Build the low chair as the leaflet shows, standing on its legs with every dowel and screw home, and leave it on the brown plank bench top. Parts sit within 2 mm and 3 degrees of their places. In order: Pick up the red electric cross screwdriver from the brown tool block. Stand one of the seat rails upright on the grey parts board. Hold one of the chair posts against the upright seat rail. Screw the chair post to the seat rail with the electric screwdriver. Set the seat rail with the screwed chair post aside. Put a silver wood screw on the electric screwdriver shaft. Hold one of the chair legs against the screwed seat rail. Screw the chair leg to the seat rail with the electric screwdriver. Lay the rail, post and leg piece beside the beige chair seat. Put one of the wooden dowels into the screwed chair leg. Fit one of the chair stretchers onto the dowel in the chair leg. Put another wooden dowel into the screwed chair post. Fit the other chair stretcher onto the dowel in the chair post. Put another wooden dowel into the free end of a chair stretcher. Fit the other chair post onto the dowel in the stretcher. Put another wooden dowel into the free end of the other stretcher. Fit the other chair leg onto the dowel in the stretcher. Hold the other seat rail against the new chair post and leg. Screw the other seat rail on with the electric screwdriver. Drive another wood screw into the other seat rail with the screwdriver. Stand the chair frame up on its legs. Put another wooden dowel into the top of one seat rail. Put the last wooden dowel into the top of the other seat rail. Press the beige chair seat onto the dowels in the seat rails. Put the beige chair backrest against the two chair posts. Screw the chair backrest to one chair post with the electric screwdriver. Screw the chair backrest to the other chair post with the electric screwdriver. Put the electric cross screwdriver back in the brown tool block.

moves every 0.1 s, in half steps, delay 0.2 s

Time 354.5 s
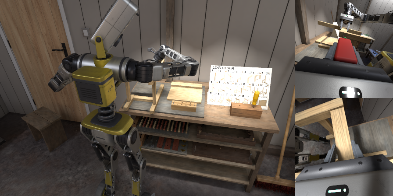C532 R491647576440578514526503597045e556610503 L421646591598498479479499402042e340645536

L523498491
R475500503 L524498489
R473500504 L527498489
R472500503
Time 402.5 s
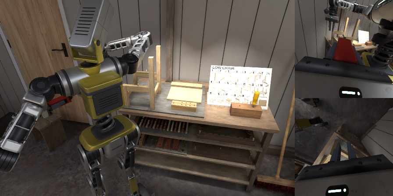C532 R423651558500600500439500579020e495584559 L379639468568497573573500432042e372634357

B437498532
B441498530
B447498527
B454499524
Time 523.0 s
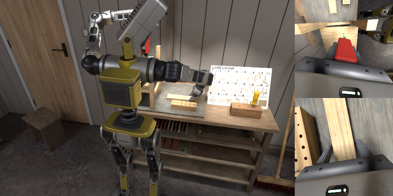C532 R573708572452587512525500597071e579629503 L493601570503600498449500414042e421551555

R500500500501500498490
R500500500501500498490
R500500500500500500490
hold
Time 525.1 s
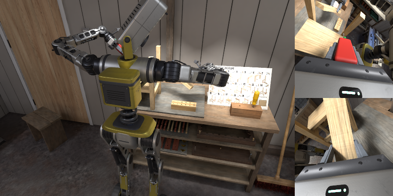C532 R554657571416544532548535580060e594618482 L455609567577557471490466406042e356590534

R461398504483520540500e510484475 L445524486463482463500
R461398504483518537500 L450524488464484465500
R461398504483518537500 L456522490466488469500
R462400505483520537500 L464520494467490473500
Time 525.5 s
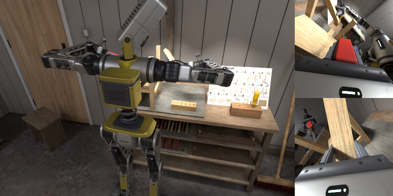C532 R545635571412522542546559566060e597614476 L442615564594523473490444418042e348600518

R463400504483520537500 L477516494475494480500
R463400504483518537500 L491510495484496487500
R465400505483518537500 L505504494
R464402507481518536500 L513500493498500499500
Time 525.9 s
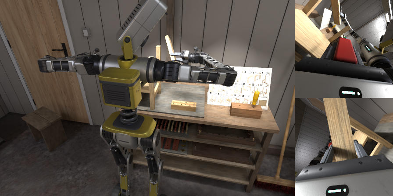C532 R536613572416504553536579550060e598611472 L435619562597500477483430430042e347601513

R454412506479518535500 L511498496
R441426506478516534500
R427454508474512528500
R414484510472506521500
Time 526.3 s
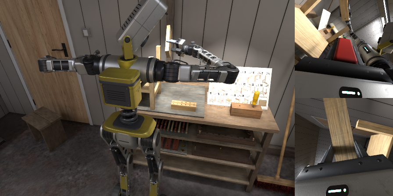C532 R527593574425492565518593532060e599605474 L437619561597498478483429431042e347601514

R412508511475502515500
R416522509477500509500
R428530506481500508500
R444536506485500506500
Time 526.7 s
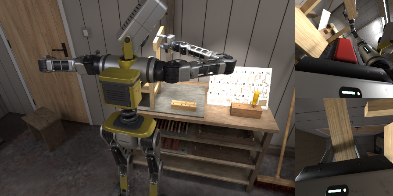C532 R508591576429495570504599511060e596596487 L437619561597498478483429431042e347601514

R465546502490500502500
R482558500494500501500
R496564499
R503566500
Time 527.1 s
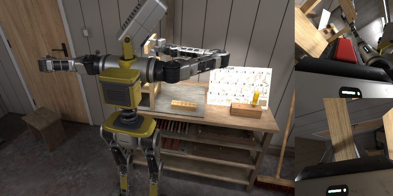C532 R497600577429500570501600500060e593599494 L436619561597498478483429431042e347601514

R507558498
R508548496
R507538498
R506526499
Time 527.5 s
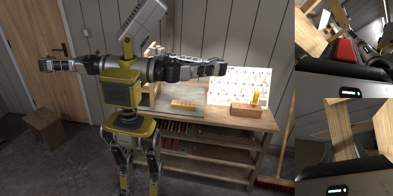C532 R498614577429500570500600500060e592612492 L437619561597498478483429431042e347601514

R501512498
R501504498
hold
hold
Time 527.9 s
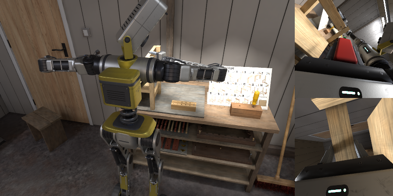C532 R498619577429500570500600500060e592616491 L437619561597498478483429431042e347601514

hold
R499498492
R501500483502500501500
R501502477
R499500476
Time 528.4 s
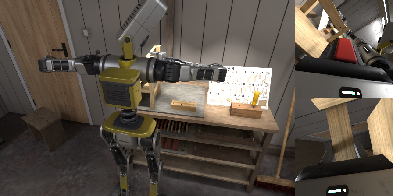C532 R499619576429500570500600500060e592616489 L436619561597498478483429431042e347601514

R496498476
R495500478
R495500478
R495498481
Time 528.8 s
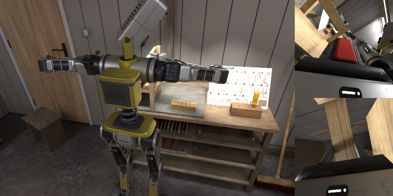C532 R498619571429500570500600500060e593616486 L437619561597498478483429431042e347601514

R497498487
hold
hold
hold
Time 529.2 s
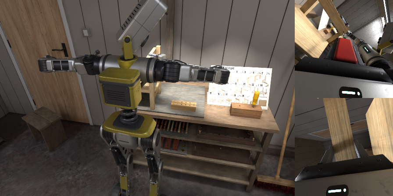C532 R498619567429500570500600500060e594616485 L437619561597498478483429431042e347601514

hold
R498498499 L507498498
R500498497 L514496499498502499500
L517496498
L517496498500502500500
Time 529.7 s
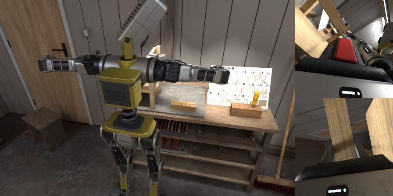C532 R497619567429500570500600500060e594616485 L438619561597498477482429432042e347601515

L517496498
L517496498
L510496498
hold
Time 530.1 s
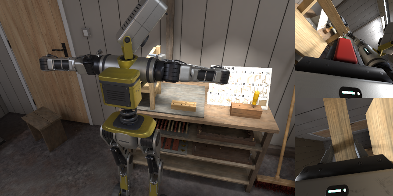C532 R498619567429500570500600500060e594616485 L442618561597498476482429432042e348600517

hold
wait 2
L506500499
L510500498502500501500
R500500500 L514498496
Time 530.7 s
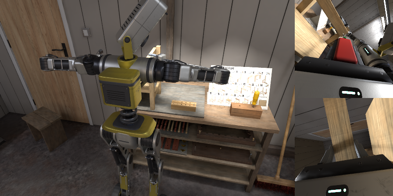C532 R498619567429500570500600500060e594616485 L442618561597498476482429432042e348600518

L514498496
L514498496
L514498496
L517500495
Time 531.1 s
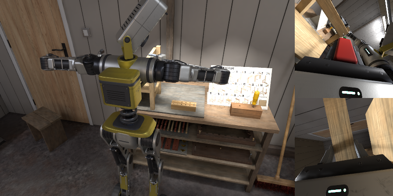C532 R498619567429500570500600500060e594616485 L445618560597499476482430431042e348600519

L517500495
L517500495
L517498495
L515498494
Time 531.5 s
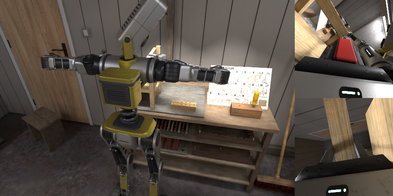C532 R498619567429500570500600500060e594616485 L449618559597499476482430431042e349599521

L514498496
R496498502 L511500496
R493498502 L510498498
hold
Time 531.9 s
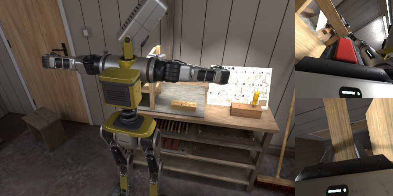C532 R497619567429500570500600500060e594616485 L452618558597499476482429431042e350599522

hold
L503498497
hold
hold
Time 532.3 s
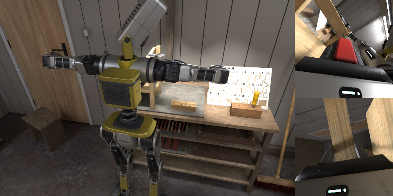C532 R497619568429500570500600500060e594616486 L453618558597499476482429431042e350599523

L507498498
hold
L507498498
hold
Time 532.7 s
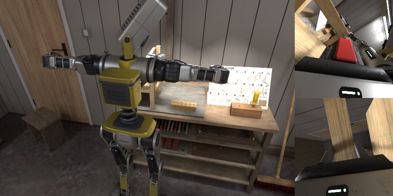C532 R497619568429500570500600500060e594616485 L453618558597499476482429431042e350599523

hold
L508498496
L511498496
hold
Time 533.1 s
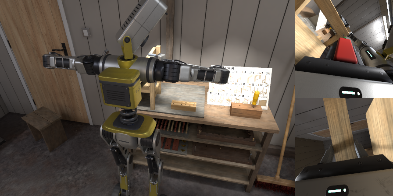C532 R497619567429500570500600500060e594616485 L453618558597499476482429431042e350599523

hold
hold
hold
R493500502 L514498496
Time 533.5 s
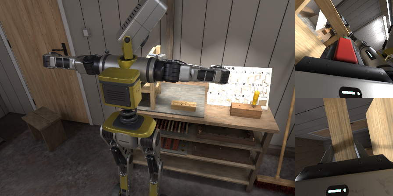C532 R497619567428500569500600500060e594616485 L454618558597499476482429432042e350599523

R490500502 L518498494
R487500503 L521498494
L522496492
R486498504 L523496493
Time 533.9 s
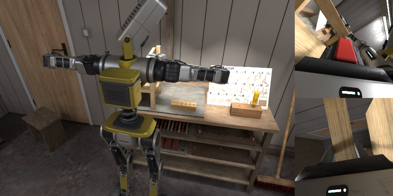C532 R497619567427500568500600500060e594616485 L454619558597499476482429432042e350599524

L523498493
R483498505 L523498493
hold
L522496492
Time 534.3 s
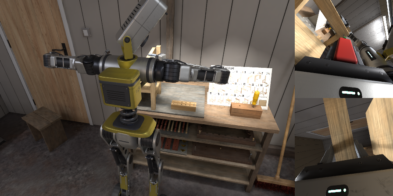C532 R497619567426500567500600500060e594616485 L455619558597499475482429432042e351599525

hold
L523498493
hold
hold
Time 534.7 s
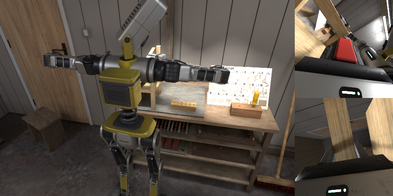C532 R497619567426500567500600500060e594616485 L455618558597499475482429432042e351598525

L522496492
hold
L522498492
hold
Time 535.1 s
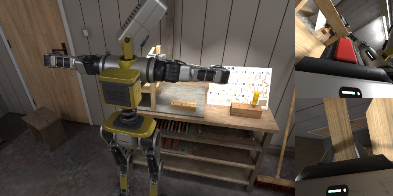C532 R497619567426500567500600500060e594616485 L456618558597499475482429432042e351598525

hold
L523496493
hold
hold
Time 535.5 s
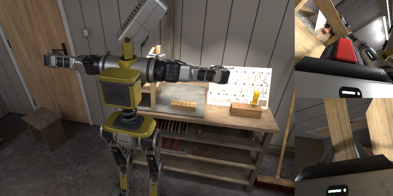C532 R497619567426500567500600500060e594616485 L456618557597499475482429432042e351598525

hold
L522498492
hold
hold
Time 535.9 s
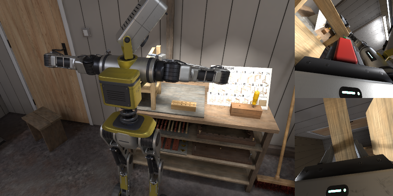C532 R497619567426500567500600500060e594616485 L456618557597499475482429432042e351598526

hold
R485500506 L521496494
L522496495
R486500504
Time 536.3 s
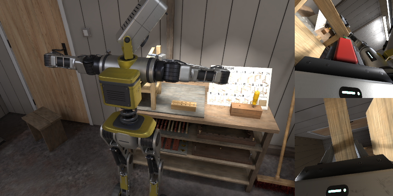C532 R497619567426500568500600500060e594616485 L456618557597499475482429432042e351598526

L521498494
L522498492
hold
hold
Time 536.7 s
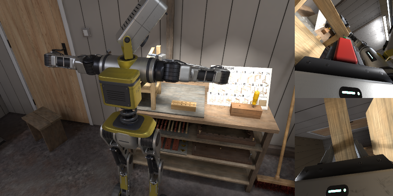C532 R497619567426500568500600500060e594616485 L457618557597499475482429432042e351598526

L521496494
L521496494
L521496494
hold
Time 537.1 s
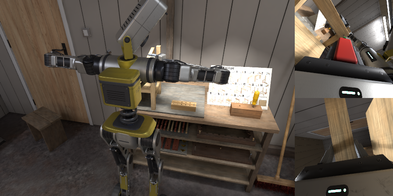C532 R497619567426500568500600500060e594616485 L457618557597499475482428432042e351598526

L521498494
L522498492
hold
L522496492
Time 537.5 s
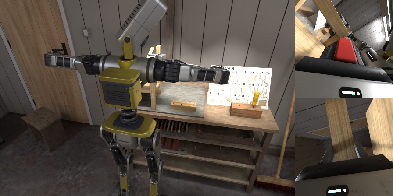C532 R497619567426500568500600500060e594616485 L458619557597499475482428433042e351598526

hold
L522496495
hold
L522496492
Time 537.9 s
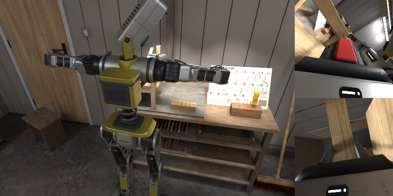C532 R497619567426500568500600500060e594616485 L458618557597499476482428433042e351598527

L522496492
hold
hold
L523498493
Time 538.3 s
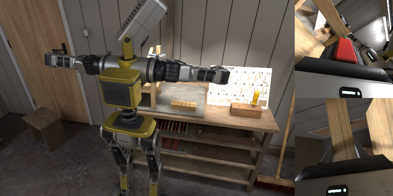C532 R497619567427500568500600500060e594616485 L458618557597499475482428433042e351598527

hold
hold
L522496492
hold
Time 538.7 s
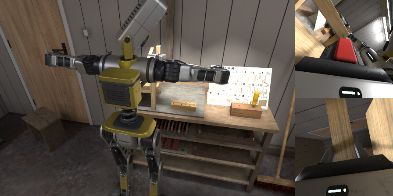C532 R498619567427500568500600500059e594616484 L459619557597499475482428433042e352598527

L522496492
R479498504 L525496492
R478498505 L526496493
L526496493
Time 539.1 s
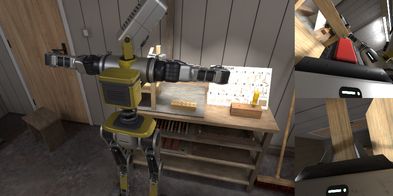C532 R498619567427500568500600500059e594616484 L459619557597499476482428433042e352598527

L525496492
hold
hold
hold
